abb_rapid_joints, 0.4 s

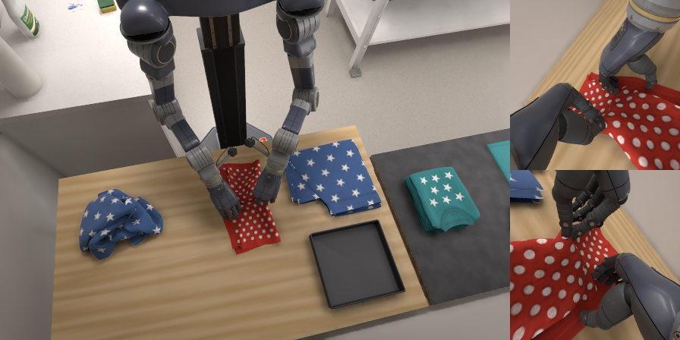R joints 50 7 -67 103 11 -68 -6, 455 -89 825, 1 1 -100, 91 41 1, 58, tips 15 10 125, 21 83 125, 4 83 125, -12 83 122, -27 85 109. L joints 25 20 -53 100 22 -73 -1, 460 14 868, -2 -8 -100, -81 58 -3, 0, tips 19 -41 124, 21 -51 126, 8 -50 125, -13 -47 122, -28 -49 109. Torso joints 609. Base. Camera 781 -87 1852, -39 10 -92, 22 97 1
T_ROB_R: MoveAbsJ [49.8,7.4,-66.9,102.9,10.9,-67.9,-5.7], vmax, fine, tool0;
T_ROB_R: g_MoveTo 57.8;
T_ROB_R: Set_thumb [14.8,10.2,124.5];
T_ROB_R: Set_index [21.0,82.8,125.0];
T_ROB_R: Set_middle [3.7,83.2,125.2];
T_ROB_R: Set_ring [-12.4,83.3,122.0];
T_ROB_R: Set_little [-27.5,85.4,109.2];
T_ROB_L: MoveAbsJ [24.8,19.7,-53.4,100.4,22.0,-73.1,-0.6], vmax, fine, tool0;
T_ROB_L: g_MoveTo 0.0;
T_ROB_L: Set_thumb [19.4,-41.3,123.6];
T_ROB_L: Set_index [21.4,-51.0,125.9];
T_ROB_L: Set_middle [7.6,-49.6,124.7];
T_ROB_L: Set_ring [-12.6,-47.0,121.8];
T_ROB_L: Set_little [-28.0,-49.1,109.2];
Set_torso [609.0];
Set_base [0.0,0.0,0.0];

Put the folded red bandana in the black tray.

T_ROB_R: MoveAbsJ [50.9,5.4,-66.6,100.0,10.4,-64.6,-8.3], vmax, fine, tool0;
T_ROB_R: g_MoveTo 58.2;
T_ROB_R: Set_thumb [14.7,10.3,124.6];
T_ROB_R: Set_index [21.0,82.9,124.9];
T_ROB_R: Set_middle [3.8,83.3,125.1];
T_ROB_R: Set_ring [-12.4,82.5,122.0];
T_ROB_R: Set_little [-27.8,86.0,109.1];
T_ROB_L: MoveAbsJ [24.7,20.0,-53.3,100.1,22.2,-72.9,-0.6], vmax, fine, tool0;
T_ROB_L: Set_thumb [21.4,-78.3,101.6];
T_ROB_L: Set_index [19.0,-27.1,114.2];
T_ROB_L: Set_middle [4.5,-38.6,118.7];
T_ROB_L: Set_ring [-12.6,-47.2,121.9];
T_ROB_L: Set_little [-27.9,-49.3,109.2];
Set_base [0.0,0.1,0.0];
